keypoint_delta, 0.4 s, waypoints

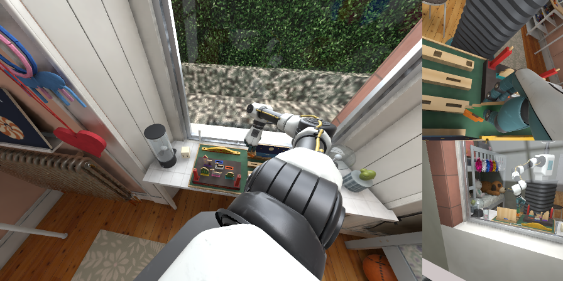R 239 663 492, 6 100 5, -51 7 -85, 1, tips 15 38 124, 24 54 125, 6 54 125, -10 42 56, -22 42 51. Base. Head -47 49. Camera 1546, 0 77 64, 100 1 0

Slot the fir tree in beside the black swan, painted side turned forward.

R435501522527495493521498510t502517493i498491496m500492496r500500500l501499501 B500500500 E500500
